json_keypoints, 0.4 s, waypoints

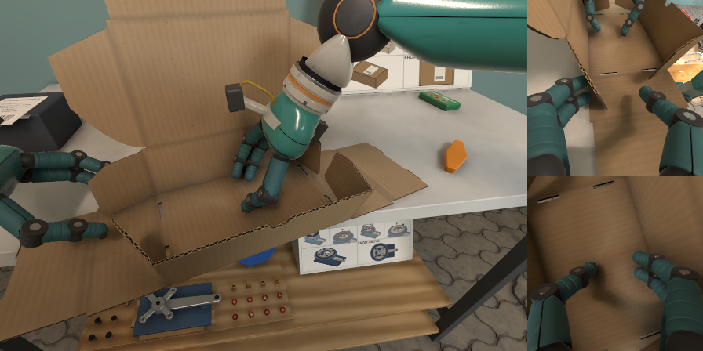R 467 -27 803, 7 47 -88, 100 1 8, 46, tips 0 -32 145, 12 30 146, -12 33 147. L 440 155 819, 6 -84 -53, -100 -7 1, 63, tips 0 40 145, 12 -41 146, -12 -38 147. Base. Head -8 39. Camera 193 -12 1044, 77 -11 -63, -14 -99 0
{"right": {"points": [459.1, -83.0, 908.3, 434.4, -27.0, 800.0, 500.2, -26.6, 805.3], "thumb": [0.0, -31.8, 144.5], "index": [11.5, 29.9, 146.3], "middle": [-11.5, 32.6, 146.5]}, "left": {"points": [433.8, 256.0, 882.7, 399.3, 151.8, 819.0, 481.6, 157.6, 818.5], "thumb": [0.0, 39.9, 145.5], "index": [11.5, -41.1, 146.1], "middle": [-11.5, -38.4, 146.6]}, "base": [0.0, 0.0, 0.000], "head": [-0.142, 0.679]}

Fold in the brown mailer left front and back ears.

{"right": {"points": [458.4, -82.8, 906.9, 434.5, -26.5, 798.5, 500.4, -26.2, 804.3], "thumb": [0.0, -32.7, 145.0], "index": [11.5, 32.1, 146.3], "middle": [-11.5, 32.5, 146.4]}, "left": {"points": [434.4, 255.8, 883.0, 396.6, 151.4, 819.3, 485.6, 157.6, 818.7], "thumb": [0.0, 42.0, 145.4], "index": [11.5, -46.0, 146.1], "middle": [-11.5, -41.2, 146.4]}, "base": [0.0, -0.1, 0.000]}
